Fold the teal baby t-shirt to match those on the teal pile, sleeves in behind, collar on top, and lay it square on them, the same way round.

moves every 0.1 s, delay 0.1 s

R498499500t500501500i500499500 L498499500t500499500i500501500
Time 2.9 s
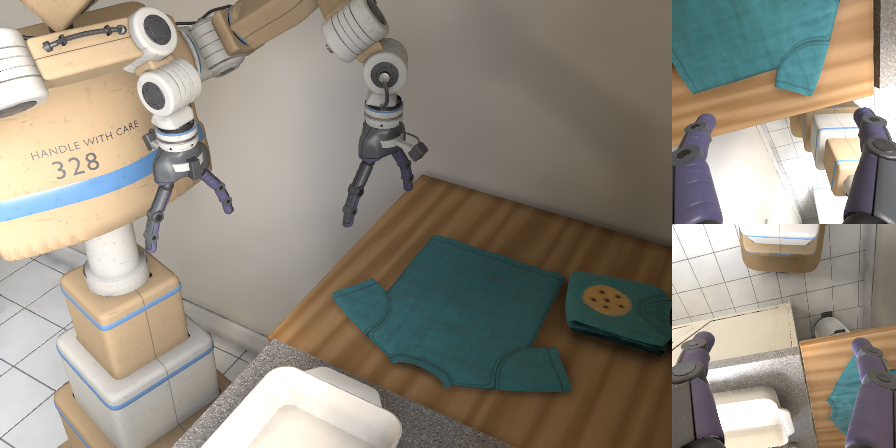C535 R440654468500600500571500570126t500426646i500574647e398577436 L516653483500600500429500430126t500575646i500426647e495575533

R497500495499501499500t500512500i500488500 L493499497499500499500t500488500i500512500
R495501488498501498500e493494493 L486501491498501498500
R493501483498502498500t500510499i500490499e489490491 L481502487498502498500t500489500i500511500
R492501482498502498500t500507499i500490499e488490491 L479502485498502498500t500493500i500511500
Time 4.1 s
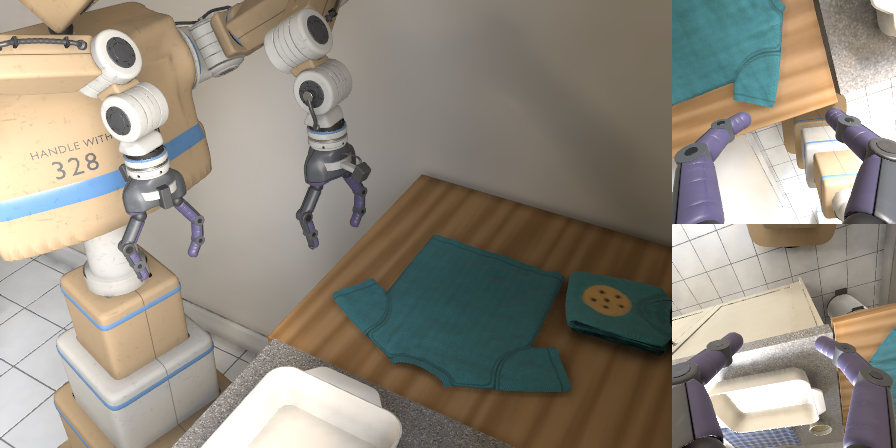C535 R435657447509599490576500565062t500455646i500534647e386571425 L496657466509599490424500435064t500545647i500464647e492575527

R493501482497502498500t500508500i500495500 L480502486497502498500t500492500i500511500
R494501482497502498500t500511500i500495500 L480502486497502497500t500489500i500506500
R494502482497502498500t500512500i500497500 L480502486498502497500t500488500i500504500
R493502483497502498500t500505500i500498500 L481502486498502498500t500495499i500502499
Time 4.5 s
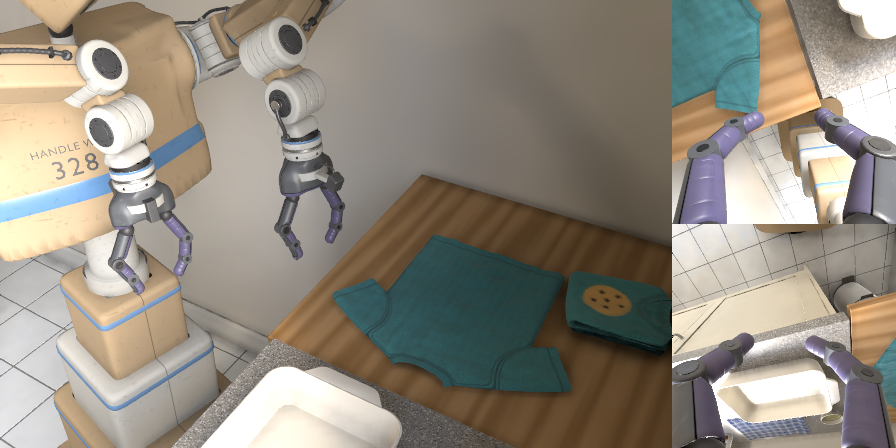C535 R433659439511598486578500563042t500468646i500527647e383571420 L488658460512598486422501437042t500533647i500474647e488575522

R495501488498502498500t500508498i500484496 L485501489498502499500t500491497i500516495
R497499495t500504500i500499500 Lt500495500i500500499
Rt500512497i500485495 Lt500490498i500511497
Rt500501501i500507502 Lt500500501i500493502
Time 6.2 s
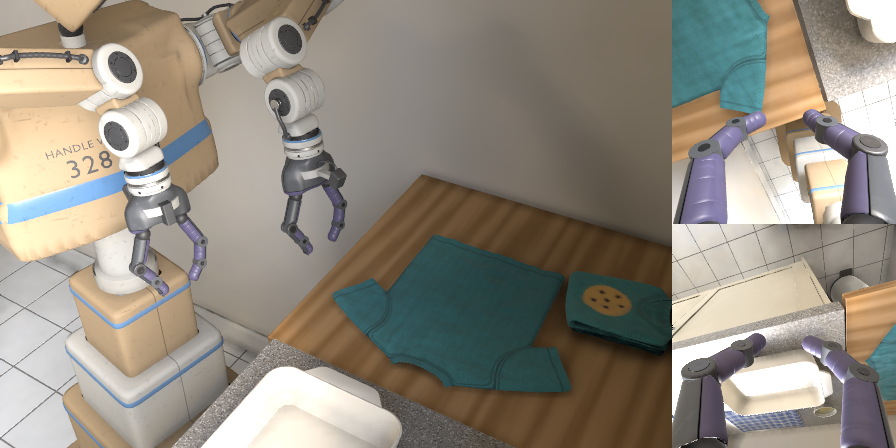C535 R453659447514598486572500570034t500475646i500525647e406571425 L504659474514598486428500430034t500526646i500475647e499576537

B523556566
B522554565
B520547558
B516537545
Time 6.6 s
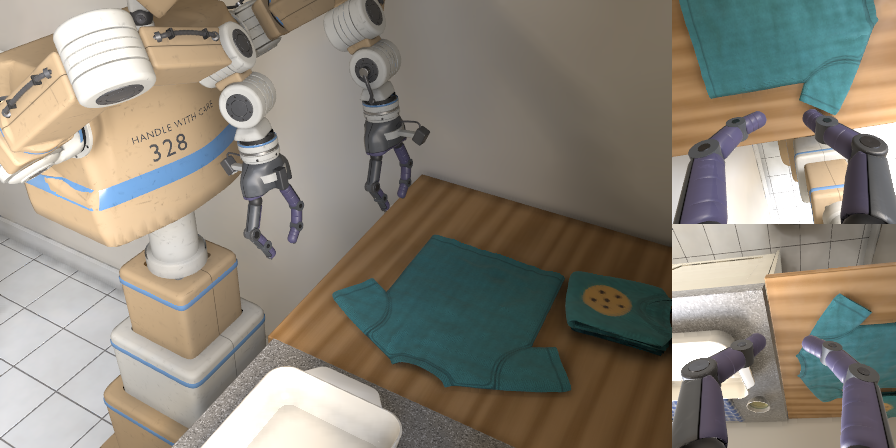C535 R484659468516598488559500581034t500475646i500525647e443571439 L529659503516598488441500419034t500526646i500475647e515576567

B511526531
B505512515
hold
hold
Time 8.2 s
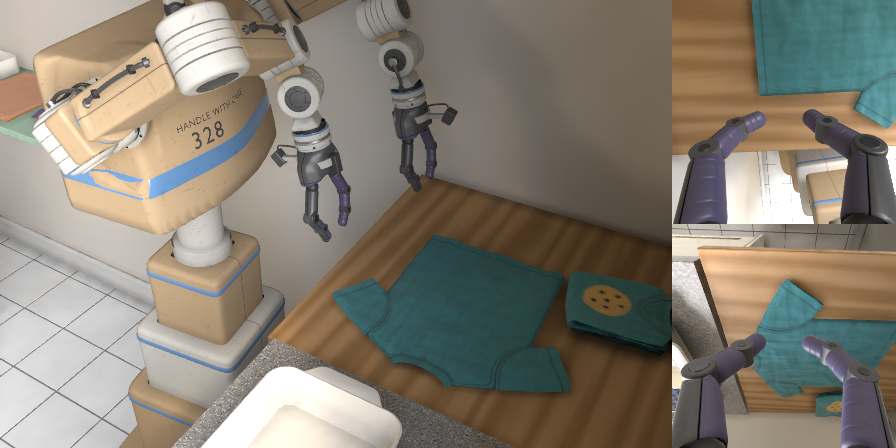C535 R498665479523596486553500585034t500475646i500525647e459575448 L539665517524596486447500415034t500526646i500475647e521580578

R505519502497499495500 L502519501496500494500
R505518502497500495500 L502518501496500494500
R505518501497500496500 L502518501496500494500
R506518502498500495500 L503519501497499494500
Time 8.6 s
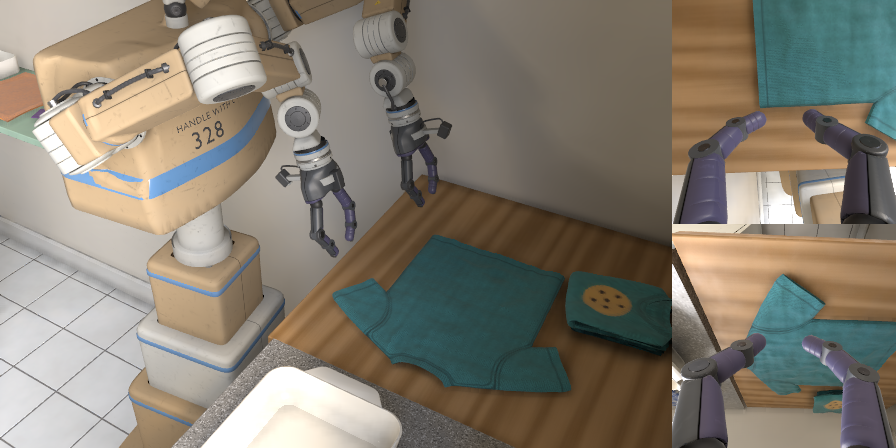C535 R501675480529594481552500585034t500475646i500525647e463581452 L541675518533592479447500415034t500526646i500475647e524585579

R506518502498500495500 L503518501497499494500
R505519501497500495500 L502518501496500494500
R505518501497500495500e509513513 L502518501496500494500
R505518502497499495500e508513513 L503519502497500494500
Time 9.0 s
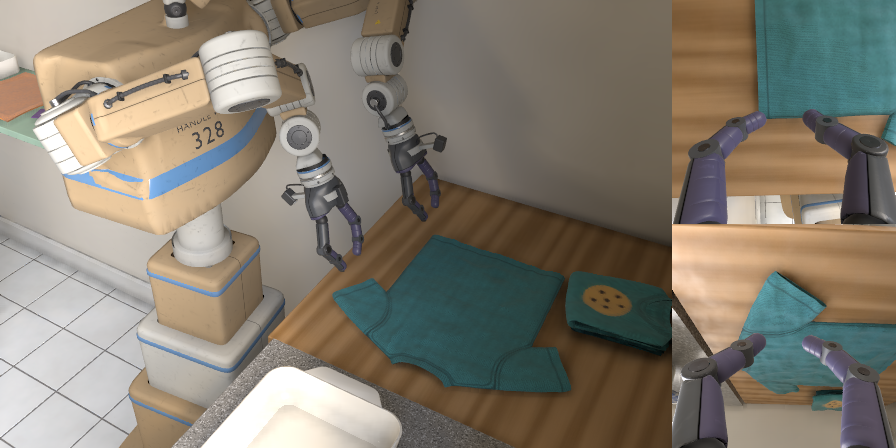C535 R504683480535591478552500585034t500475646i500525647e468587457 L543682518540588476448500415034t500526646i500475647e526591578

R505518502497499495500 L502518501497500494500
R506519502498500495500 L502519501496500494500
R505518501498500496500 L502518500496500494500
R502514501498500497500 L501514500
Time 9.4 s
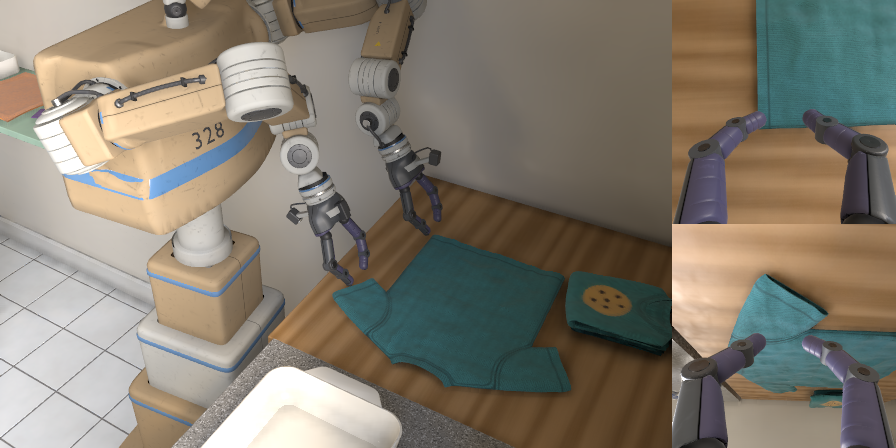C535 R507691481541588475552500585034t500475646i500525647e471594462 L545691518547583471448500414034t500526646i500475647e528598576

R499510500 L500510500
R498508500 L499508500
R499508500 L498508500
R499505500 L498504500
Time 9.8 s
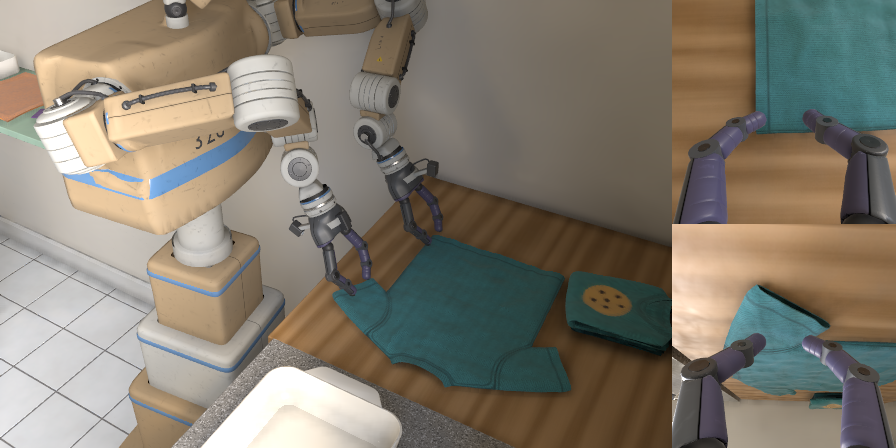C535 R508696481543586474552500585034t500475646i500525647e472597464 L546696518549582470448500414034t500526646i500475647e529602575

hold
hold
hold
L499499500
R498500500 L499500500
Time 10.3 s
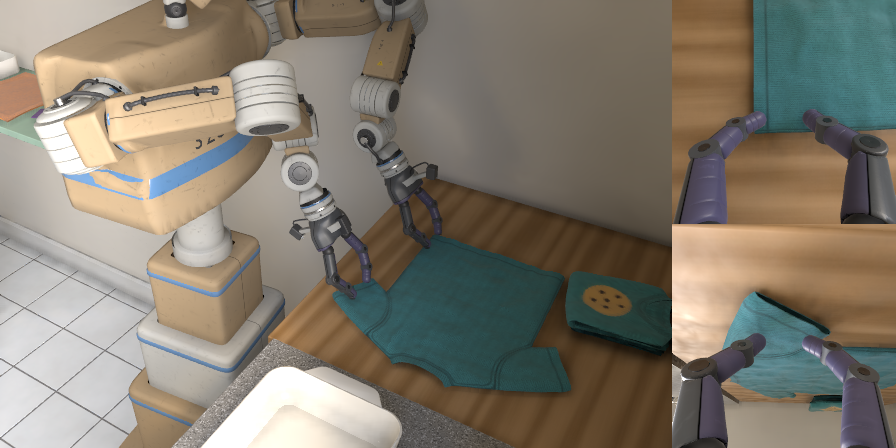C535 R508697481543586474552500585034t500475646i500525647e472598464 L546697518549582470448500414034t500526646i500475647e529602575

R499502500 L499502500
R499504500e502510495 L498504499
R499504500e502512492 L498504499
R498504499 L498504499
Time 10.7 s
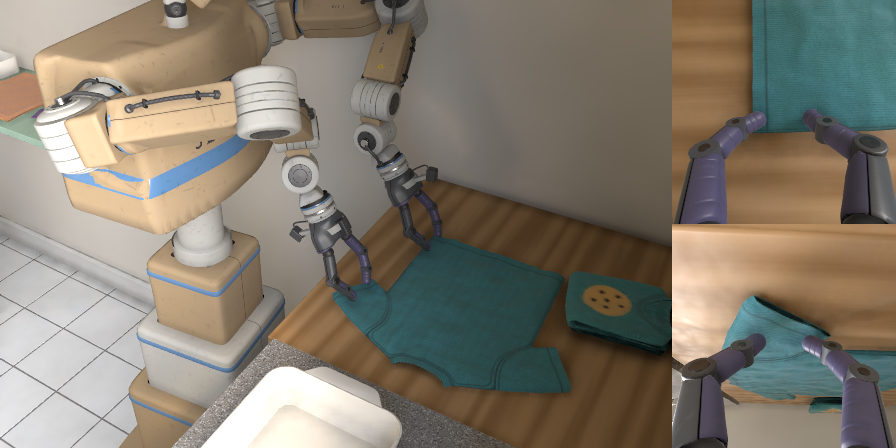C535 R508699481543586474552500586034t500475646i500525647e473601463 L546699518549582470448500414034t500526646i500475647e529604575

R498505499 L498504500
R499503500 L498503500
hold
hold
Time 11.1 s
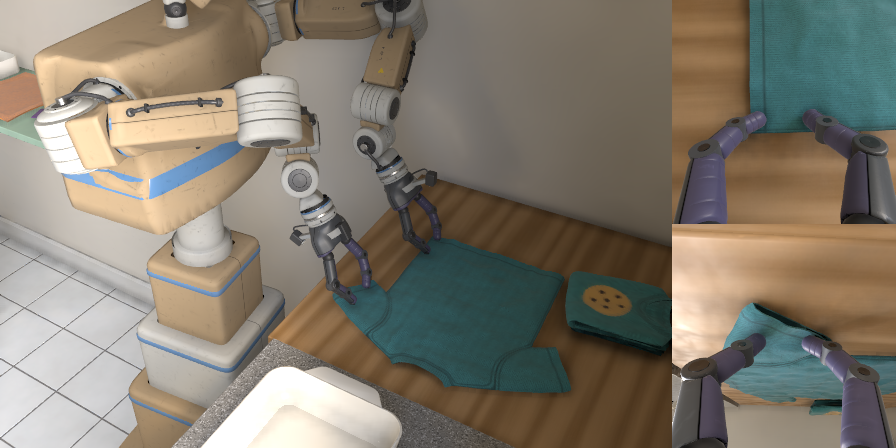C535 R508700481543586474552500585034t500475646i500525647e473603463 L545700518549582470448500414034t500526646i500475647e529605574

R498500500t500505500i500495500 L499500499t500496500i500505500
L498500498
R498501500t500505500i500495500 L497500498t500496500
Rt500505500i500495500 L497500498t500496500i500505500
Rt500505500i500495500 L497500498t500496500i500505500
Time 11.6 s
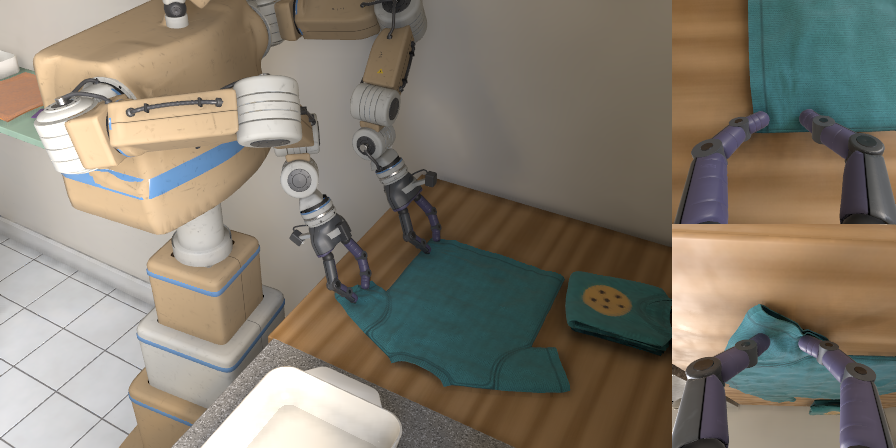C535 R508700481543586474552500585025t500479646i500521647e473603463 L545700517549582470448500414026t500522646i500479646e529605574

Rt500505500i500495500 L497500498t500496500
Rt500505500i500495500 L497500498t500495500i500505500
Rt500505500i500495500 L497500498i500504500
R499501500t500505500i500495500 L498500498t500495500i500504500
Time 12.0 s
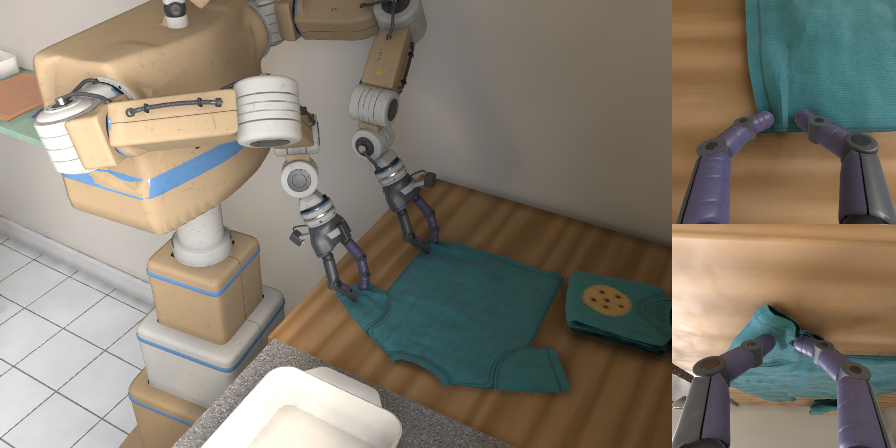C535 R508700481543586474552500585015t500485646i500516647e473603463 L545700516549582470448500414017t500517646i500484646e528605573

Rt500505500i500495500 L498500498t500495500i500504500
Rt500505500i500495500 L497500498t500495500i500504500
Rt500505500i500495500 Lt500495500i500504500
Rt500505500i500495500 L498500499t500495500i500504500
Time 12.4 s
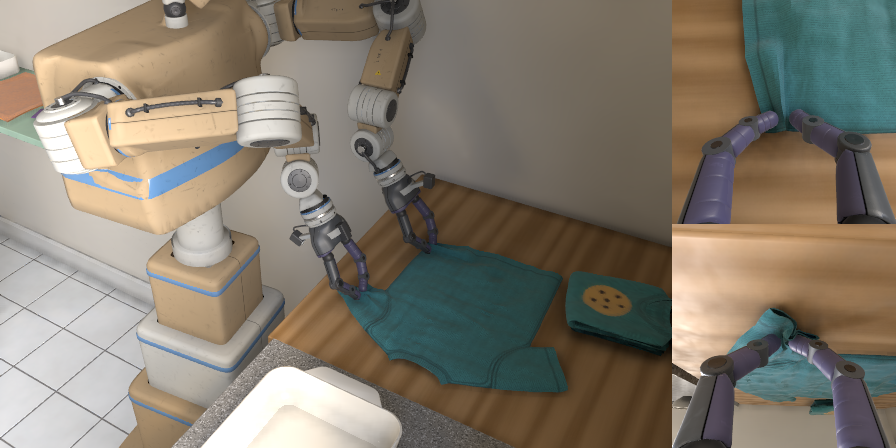C535 R508700481543586473552500585003t500491646i500511647e473603463 L544700515549582470448500414006t500512646i500489646e528606572

Rt500505500i500495500 Lt500495500i500504500
Rt500506500i500494500 Lt500494500i500505500
Rt500502499i500497499 Lt500494499i500499500
Rt500516492i500478489 Lt500495499
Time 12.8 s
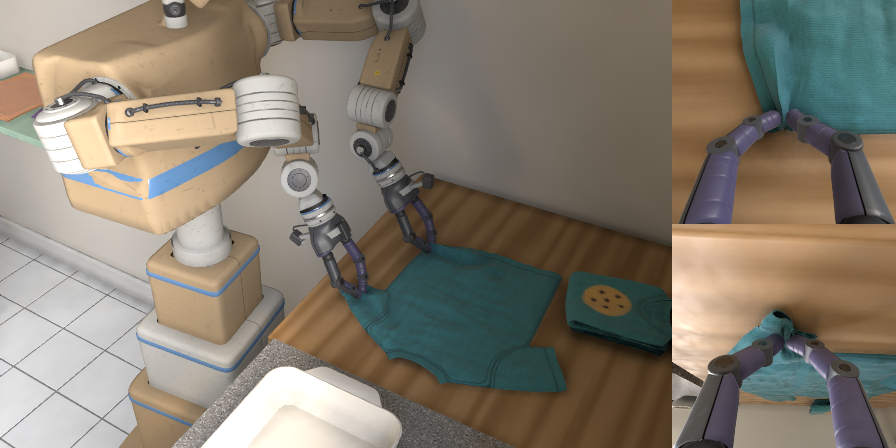C535 R508700481543586473552500585001t500493647i500510648e473602463 L544700515549582470448500415003t500508647i500489647e528606572

Rt500528483i500461474 Lt500485492i500520490
Rt500536475i500452461 Lt500474484i500537477
Lt500467476i500548464
Li500547464
R498500500501500501500
R497496501502500502500 L498496502501500501500e499494500
R497491501502500503500 L496492503502500503500
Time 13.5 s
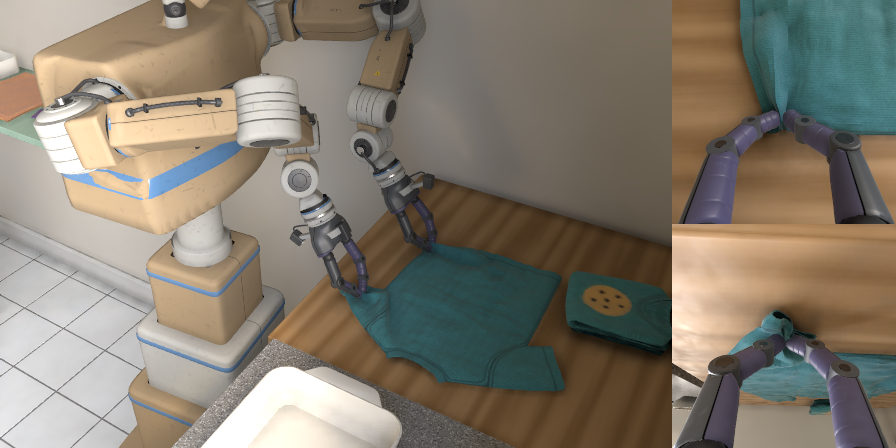C535 R508700481542587474552500585000t500494647i500510647e473602462 L544700515549582470448500415000t500506646i500490646e528605572

R497487501501500503500t500532479i500455467 L496490502502500503500t500468477i500546465
R495488502501500503500t500527484i500461475 L494490502502500503500t500473483i500540474
R492491504502500503500t500521488i500469482 L492492504502500503500t500478487i500533481
R490494505502500503500t500519490i500472485 L490496506502500503500t500484491i500525487
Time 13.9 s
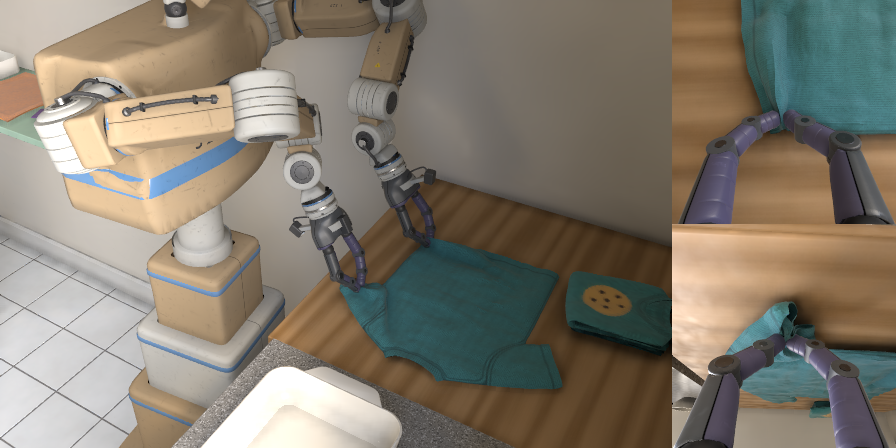C535 R506696482538589476552500585000t500494647i500510648e472598460 L542697516545585473448500415000t500506646i500490646e528601573

R489496505502500503500 L489497506502500503500
R489497506502500504500 L488497506502500504500t500483491
R488496506502500504500 L488497506502500504500
R488496506502500503500 L488497506502500503500
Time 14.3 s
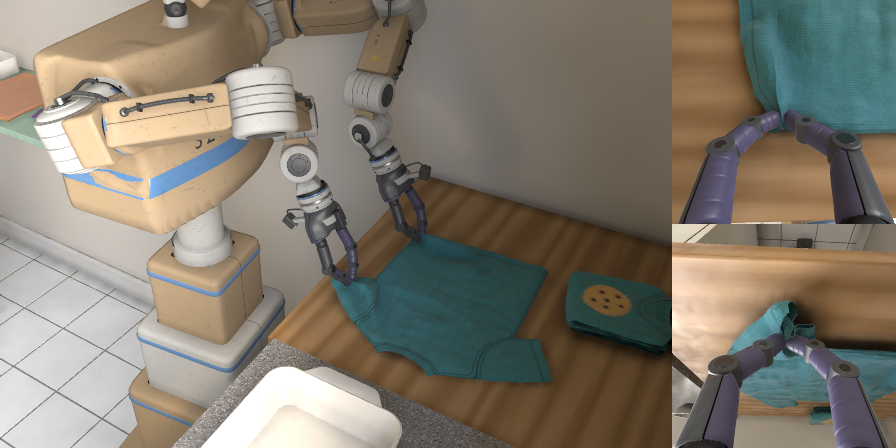C535 R502695485534592479552500586000t500494647i500510648e472597459 L538696519541588475448500415001t500507646i500490646e528599574

R488496506502500503500 L488497507503499503500
R489496506502500503500 L488497506503500503500
R489496506502500504500 L488497506502500504500
R489497505502500504500 L489497506502500504500
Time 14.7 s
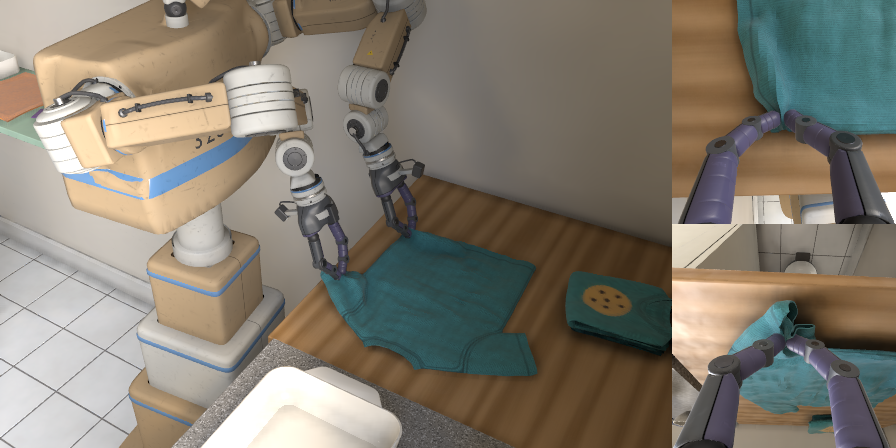C535 R498694487530594482552500586000t500494647i500510648e471596459 L533696522536591478448500415001t500507646i500490646e527598574

R488496506502500503500 L489497507502500503500
R490496505502500503500 L490497506502500502500
R493498503 L493498503
R497499501 L497499500501500501500
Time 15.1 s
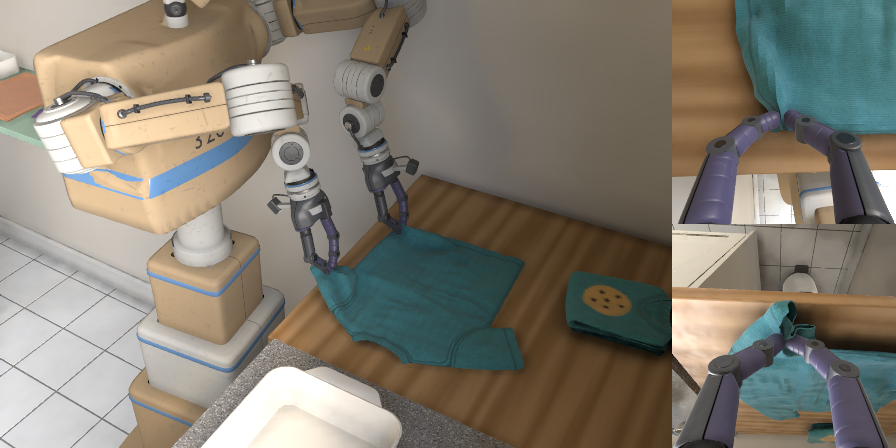C535 R494693490525596484552500586000t500494647i500510648e471596458 L529695525533593480448500415001t500507646i500490646e527597574

hold
hold
hold
R495497502501500501500 L495498503500500501500
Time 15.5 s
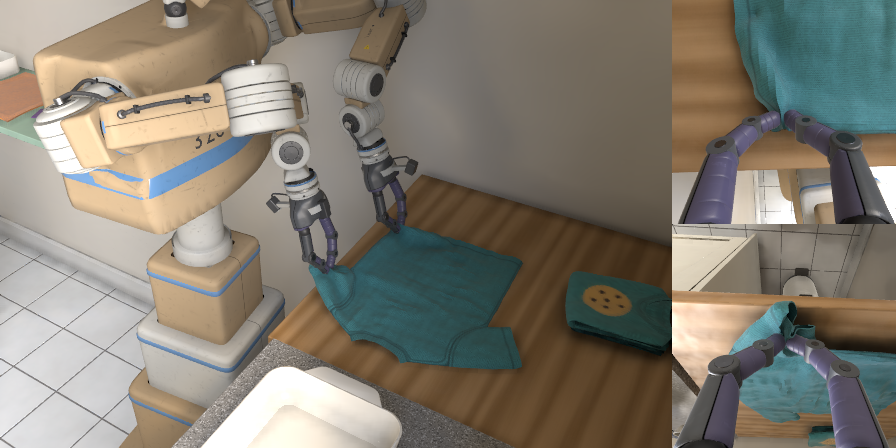C535 R493693490525596485552500586000t500494647i500510648e471596458 L529695524532593481448500415001t500507646i500490646e527597574

R492496504502500502500 L491498505501500502500
R490496505502500503500 L490497506502500503500
R490496505502500503500 L490497506502500503500
R490496505502500503500 L490497506502500503500
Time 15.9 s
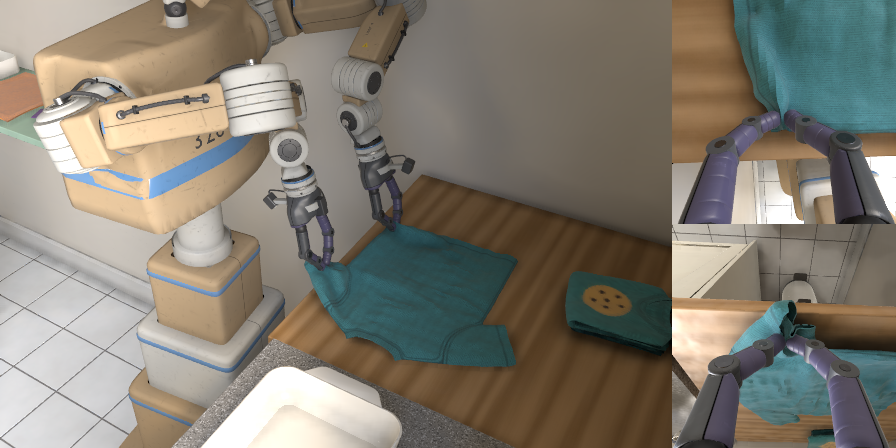C535 R491692492522597487552500586000t500494647i500510648e471595457 L526695527529594483448500415001t500507646i500490646e527596575

R490496505502500503500 L490497505502500503500
R490496505502500503500 L491497505502500503500
R492495504502500503500 L491497505502500503500
R498490502502500503500 L496494503502500503500
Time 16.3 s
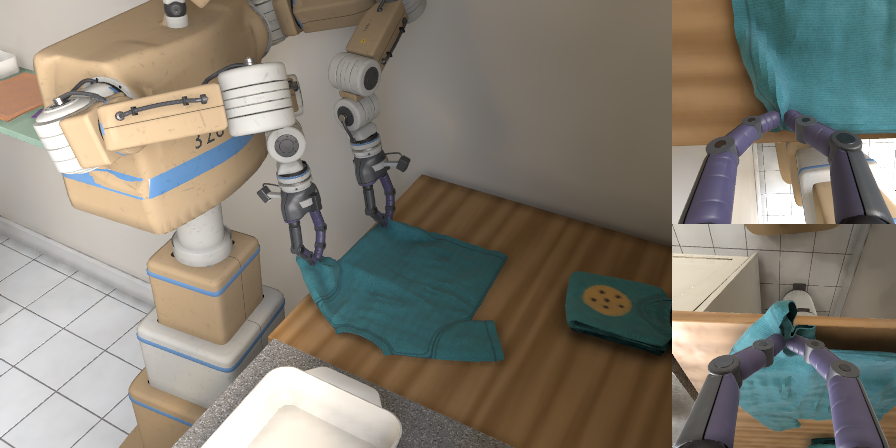C535 R487690494517598490552500586000t500494647i500510648e470594456 L522694529524596485448500415001t500507646i500490646e527595576

R505484498502500503500e494488493 L501491500502500504500
R508481496502500503500 L504490498503500504500
R510481495502500503500e492484493 L504490498503500504500
R512482494502500504500e492484495 L505491497503500505500
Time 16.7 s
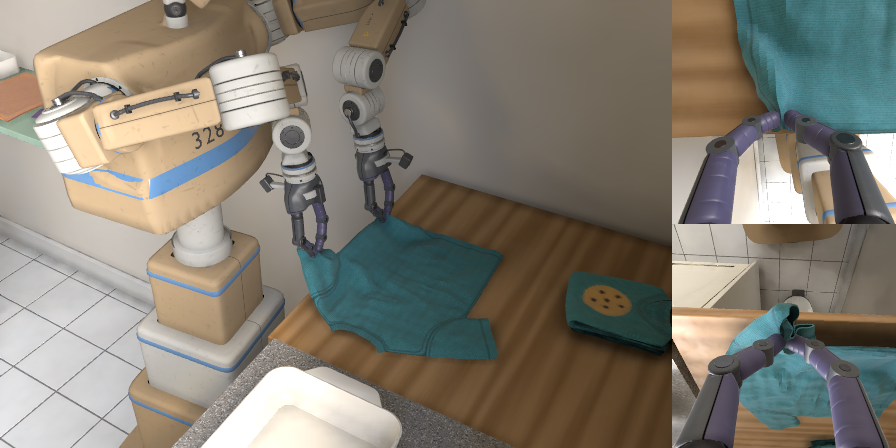C535 R489684493513599493552500586000t500494647i500510648e467588453 L523691529519598489448500415001t500507646i500490646e527593578

R514485492502500504500e494489495 L507492496503500506500
R516486491502500504500 L508493496504500506500
R516487491502500504500 L508493496504500505500
R517490489502500503500 L508495496504500506500
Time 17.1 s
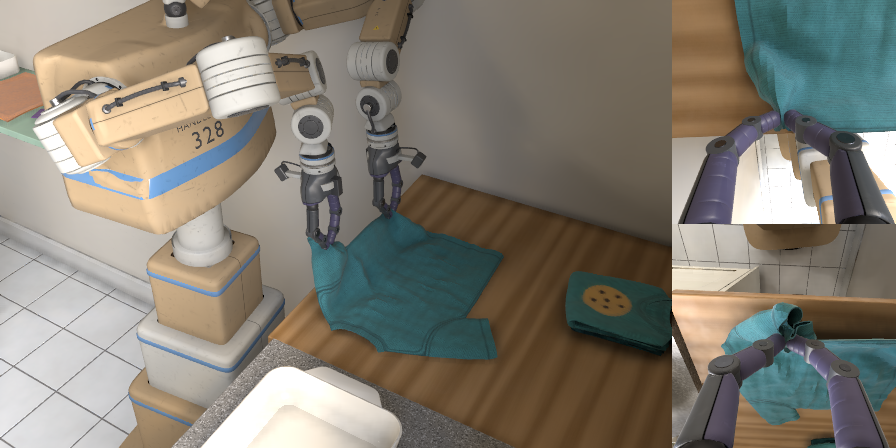C535 R496678490507600496552500586000t500494647i500510648e465585451 L526688528511599494448500415001t500507646i500490646e527592578

R518493488502500503500 L508496495503500506500
R519494488503500504500 L509497495503500506500
R517495489502500503500 L508497495503500505500
R510497493501500501500 L504498497
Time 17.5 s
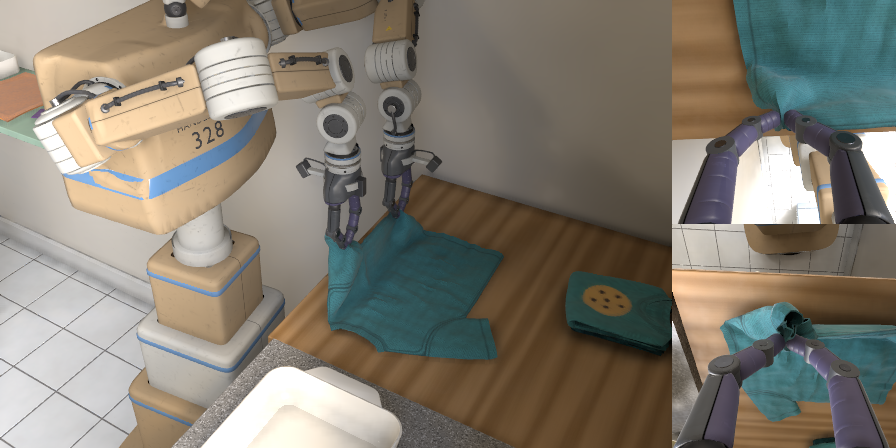C535 R504675485501600500552500586000t500494647i500510648e466585451 L530687526502600499448500415001t500507646i500490646e526592575

hold
L499498501500499500500
hold
L499498500500500500500
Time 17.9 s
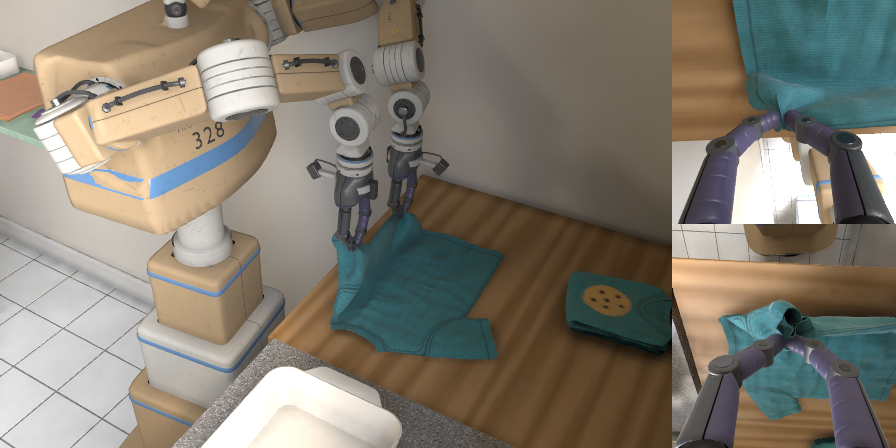C535 R506675484501600500552500586000t500494647i500510648e466586451 L531687525500600500448500414001t500507646i500490646e526593574

hold
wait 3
R498499500500500501500 L498499501
R496499501 L496499502 B502500500
R494499503 L494499503 B505499500
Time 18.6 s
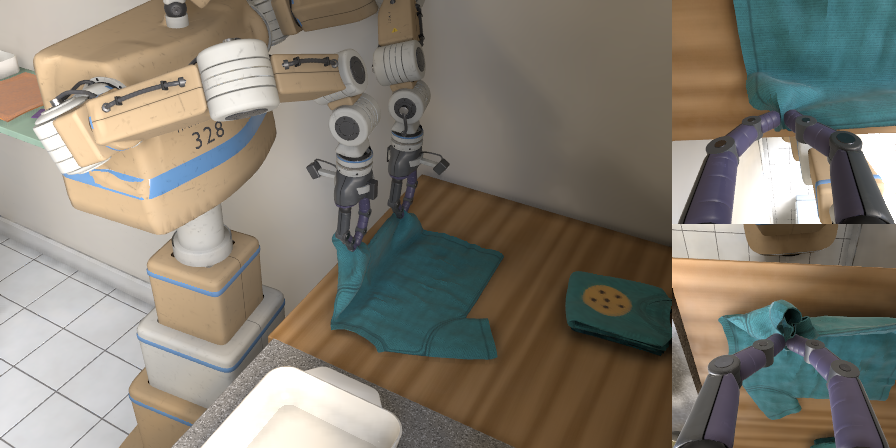C535 R506675484500600500552500586000t500494647i500510648e466586451 L531687525500600500448500415001t500507646i500490646e526592574

R493499504 L493499504 B508499500
R490499505 L491499505 B510499500
R489499506 L489499506 B512498500
R487498508 L487499508 B514498500
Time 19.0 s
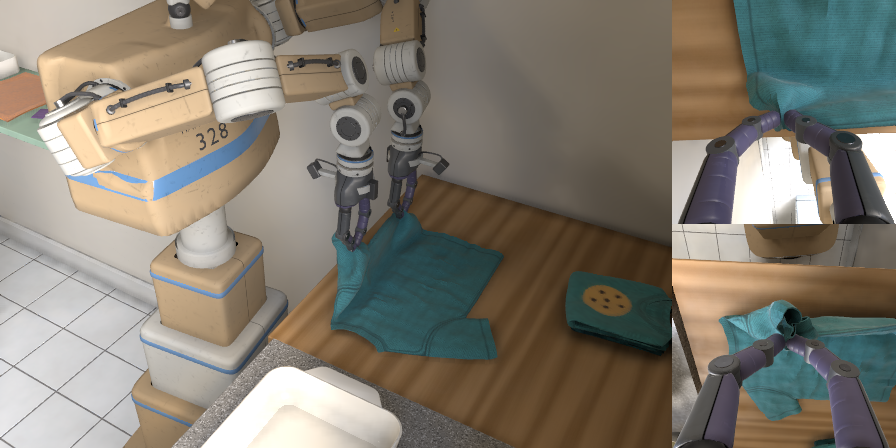C535 R506675484500600500552500586000t500494647i500510648e469585448 L531687525500600500448500415001t500507646i500490646e530592574

R486499507 L486498508 B515498500
R486499508 L486498508 B515498500
R487499508 L487499507 B514498500
R487498507e499497501 L488499507e499497502 B513498500
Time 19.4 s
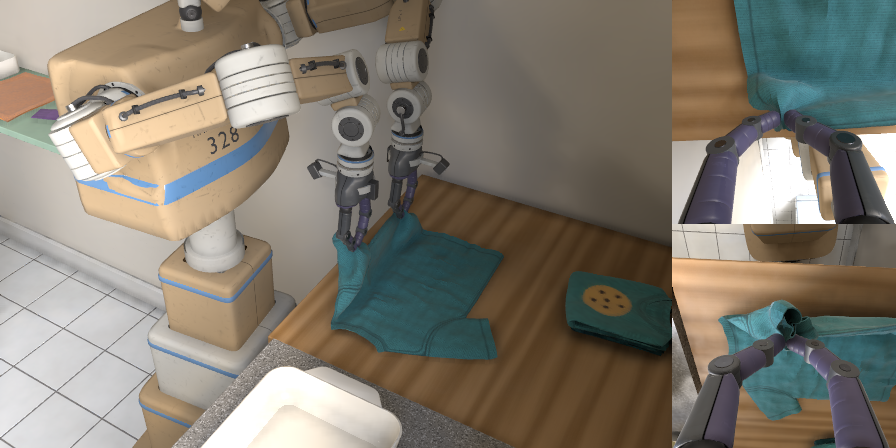C535 R506675484500600500552500586000t500494647i500510648e474585444 L531687525500600500448500415001t500507646i500490646e536592573

R489498506 L489499507 B511498500
R491499504 L491498505 B509499500
R493499504 L493498503 B507499500
R496499502 L496499502
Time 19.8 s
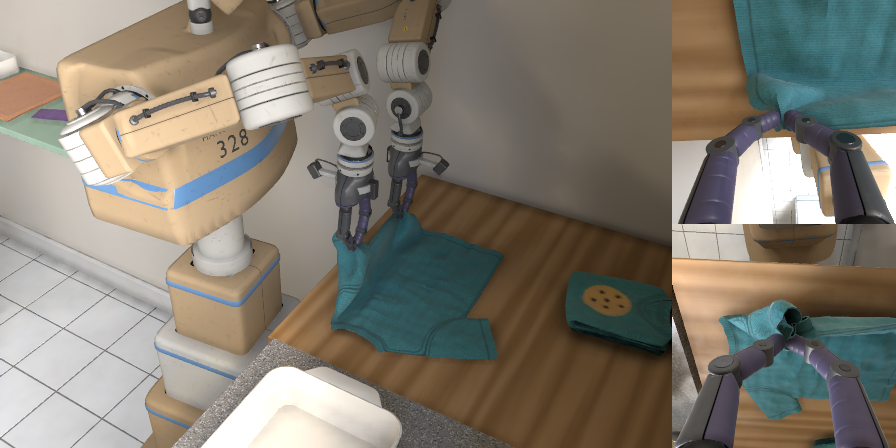C535 R506675484500600500552500586000t500494647i500510648e477584443 L531687525500600500448500415001t500507646i500490646e539590572

hold
hold
hold
hold
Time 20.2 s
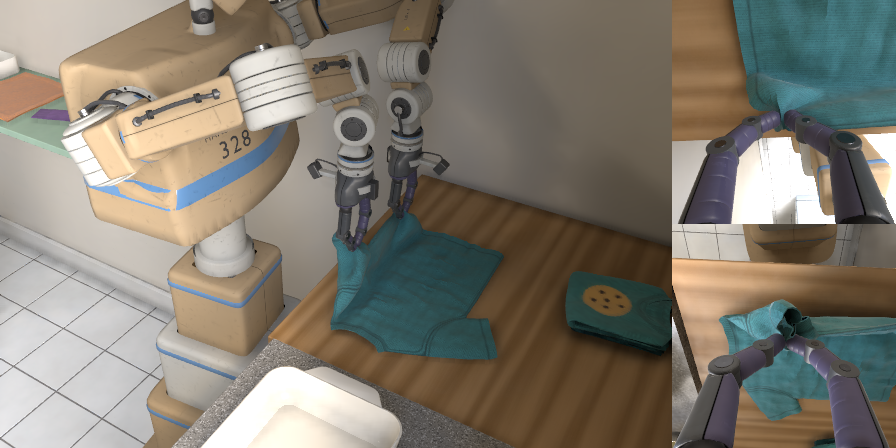C535 R506675484500600500552500586000t500494647i500510648e478584442 L531687525500600500448500415001t500507646i500490646e540591572

hold
R506501496501500502500 L502499498502500504500
R513504492502500503500 L505500496505500508500
R516506489503500504500 L507501494506500509500
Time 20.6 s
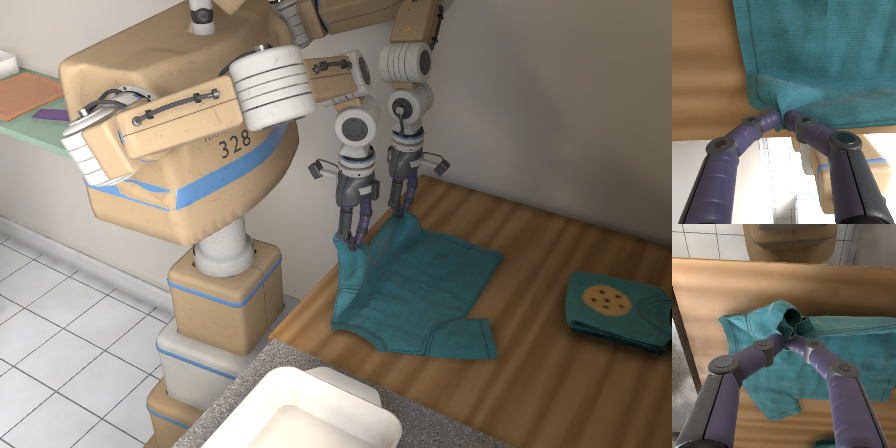C535 R508676483498600501552500586000t500494647i500510648e478586442 L532687525496600502448500415001t500507646i500490646e539592570

R516505489503500503500 L508502494506500509500
R515504490502500503500 L507502495506500509500
R515506491502500503500 L506502496505500509500
R514509491502500503500 L506504497505500508500
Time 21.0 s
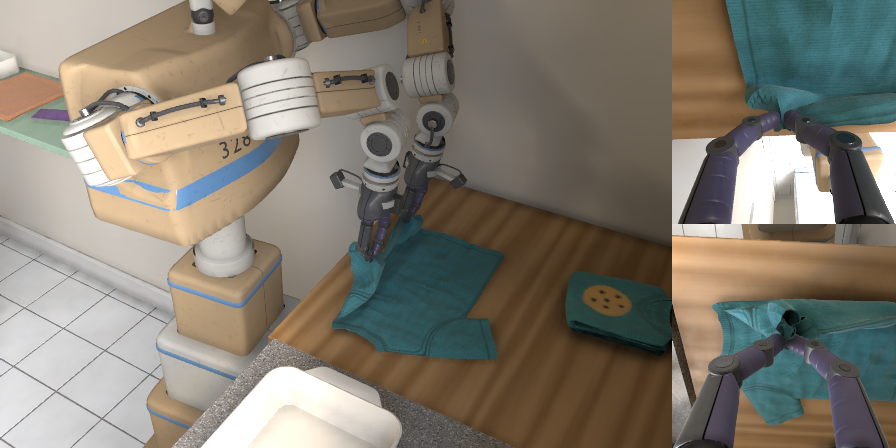C535 R515678478492600505552500586000t500494647i500510648e480589443 L535688522482598511448500415001t500507646i500490646e538595562

R512513492502500503500 L506506496505500507500
R511515492502500503500 L506507495505500507500
R510515492502500503500 L506507496504500507500
R510515493502500503500 L506507497504500507500
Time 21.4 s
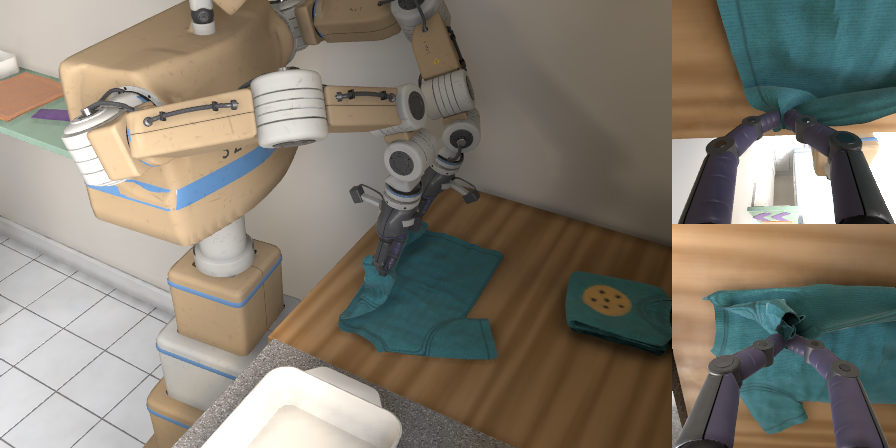C535 R521685475487599508552500586000t500494647i500510648e483595447 L538691521471594518448500414001t500507646i500490646e534600552

R510514494502500503500 L505506497504500506500
R506508496 L503502497502500503500
hold
hold
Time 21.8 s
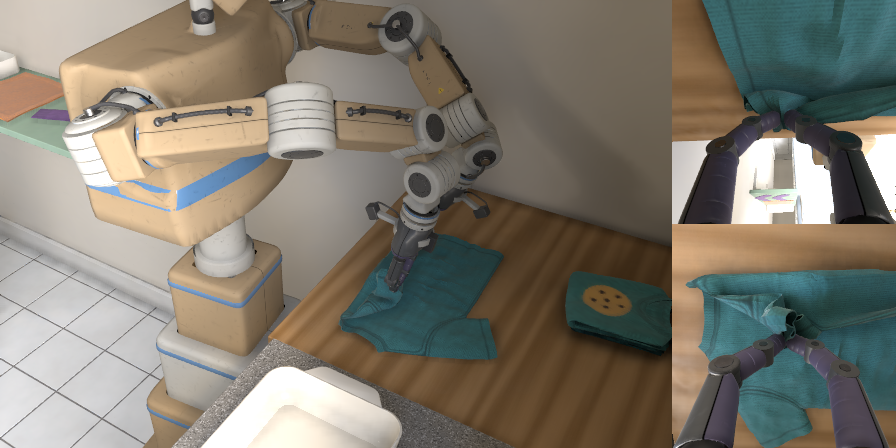C535 R525690473483598510552500586000t500494647i500510648e485600450 L540694519464591522448500414001t500507646i500490646e530605544

L498499501
R498499500 L498499501
hold
hold
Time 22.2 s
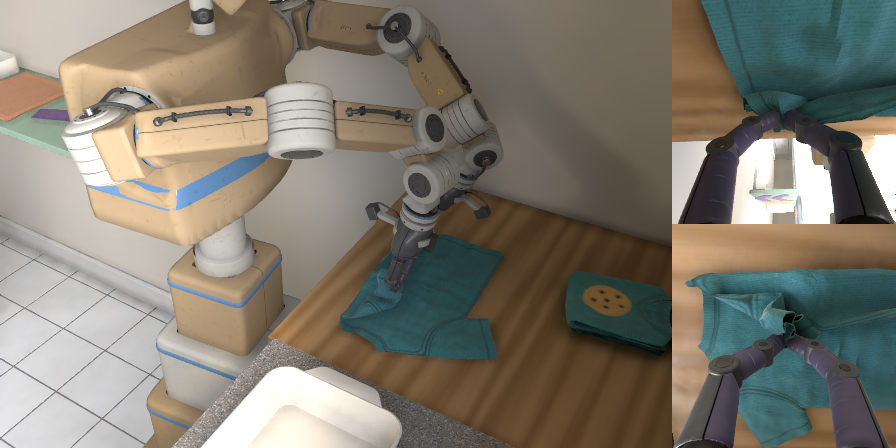C535 R525690473484598510552500586000t500494647i500510648e485600450 L540694519464591522448500414001t500507646i500490646e530605544

hold
R497499500 L497499503
hold
hold
hold
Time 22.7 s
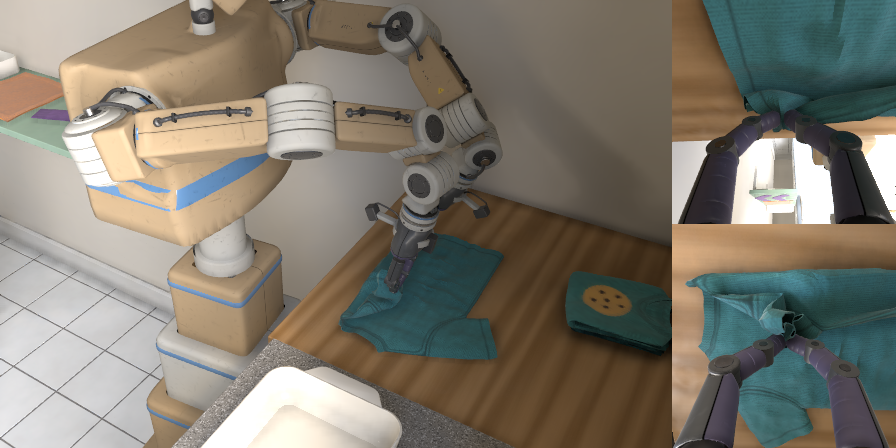C535 R524690473484598510552500586000t500494647i500510648e485600450 L540694520464591522448500414001t500507646i500490646e530605545

R498503499 L498500501500500501500
R498507498 L499502501
R499508498500500501500 L499504501
R499507498 L499504502501500500500
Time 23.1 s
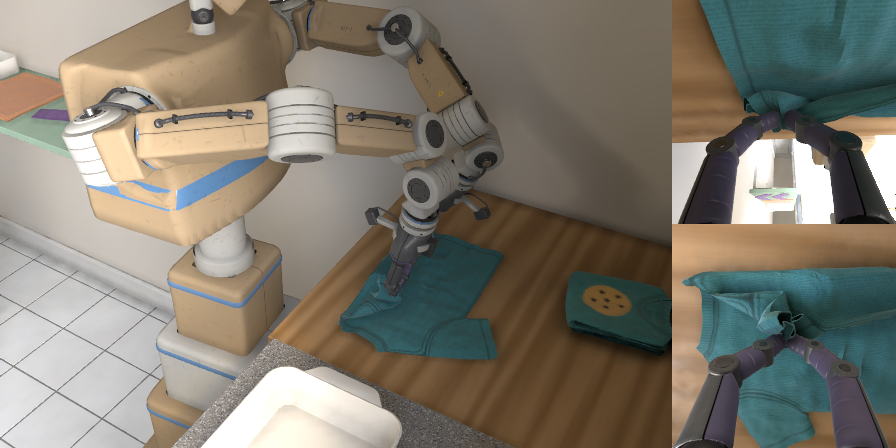C535 R524692472483598510552500586000t500494647i500510648e485602450 L540695520463590522448500414001t500507646i500490646e530606544

R499508498 L498503502
R498508497 L498503501
R498504498501500500500 L498502501500500501500
L498500502
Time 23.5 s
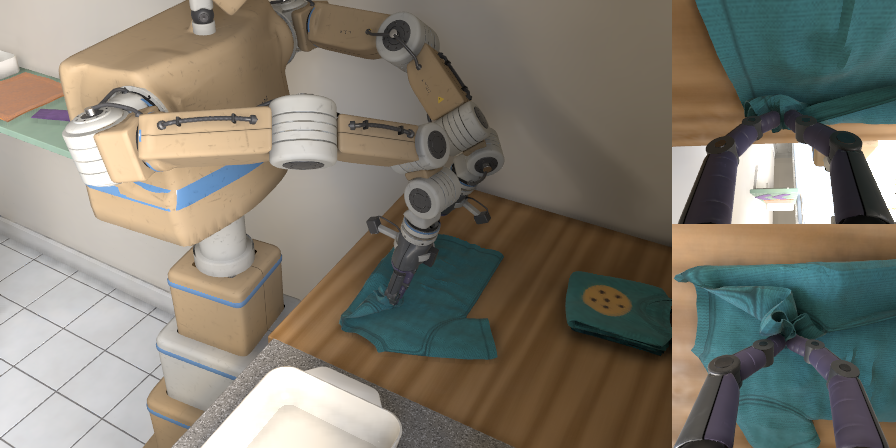C535 R525696471483598511552500586000t500494647i500510648e486604450 L540697520463590523448500414001t500507646i500490646e529608543

R498499500500500500500 L498498502500500500500
hold
hold
Rt500518491i500473486 L498499502t500483491i500524488
Rt500508494i500484491 L499499502t500492495i500515493
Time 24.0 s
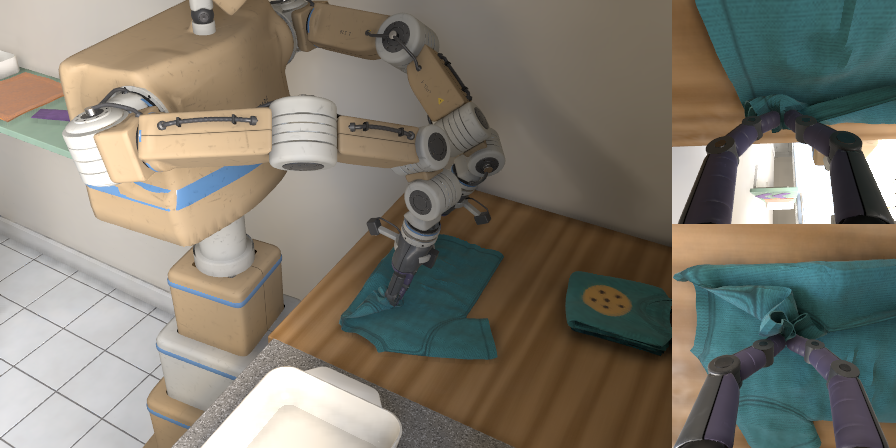C535 R525696471482598511552500586000t500494647i500510648e486604450 L541697520462590523448500414001t500507646i500490646e529608543

Rt500492498i500502497 L499499502t500508499i500497499
R499498500t500482499i500514499 L499499503500500499500t500517500i500486500
R499498500499500499500t500481500i500518500 L499498503t500518500i500483501
Rt500487501i500515501 Lt500512500
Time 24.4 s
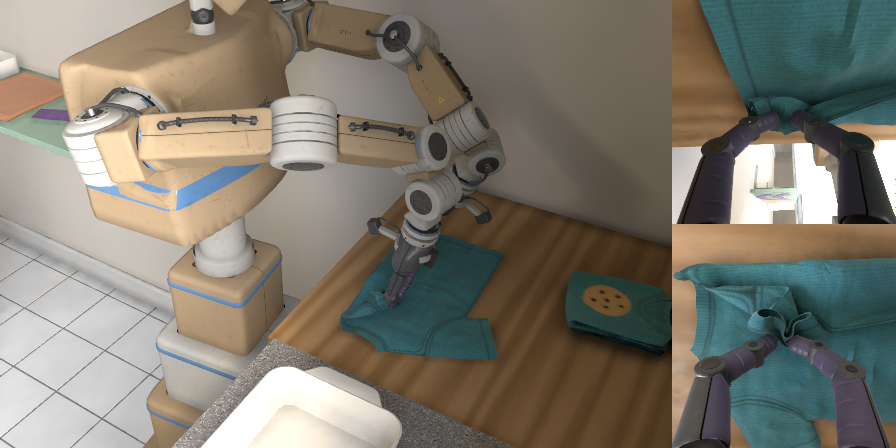C535 R525696471483598510552500586024t500478646i500519646e486604451 L541697520463590523448500414025t500522646i500481646e530608543

Rt500496500i500506500 L499498502t500504500i500494501
L499499502499500499500i500498500
L499499502
R499497500500500499500 L499498502499500499500
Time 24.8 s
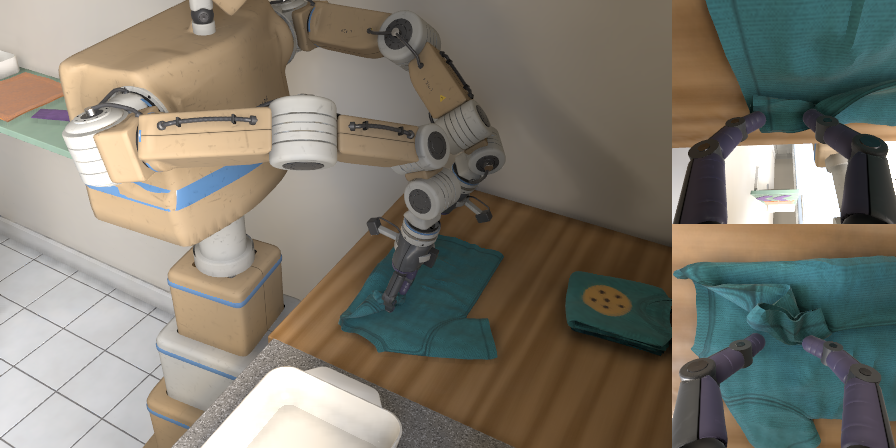C535 R525696471483598510552500586035t500474646i500525646e486604450 L542697521464591522448500414035t500526646i500475647e530607544

R502494498498500496500 L502494500498500496500
R506490495496500494500 L506490498496500493500
R507488494496500493500 L508489497495500492500
R507488495496500492500 L507489496495500491500
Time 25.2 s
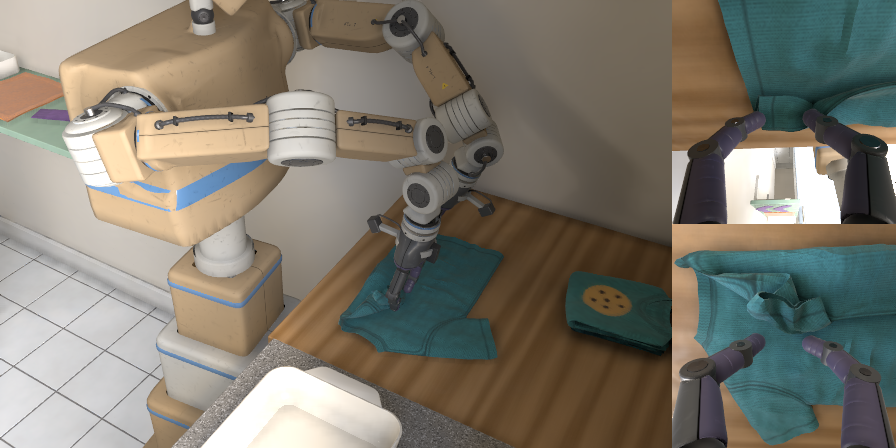C535 R528692469492600505551500586035t500474646i500525646e485601449 L545693519473595517448500414035t500526646i500475647e533603549

R507488495495500492500 L507489496495500491500
R507488495495500492500 L508489496494500491500
R507489495495500492500 L508489496494500491500
R507489495495500491500e497490499 L509488495494500490500
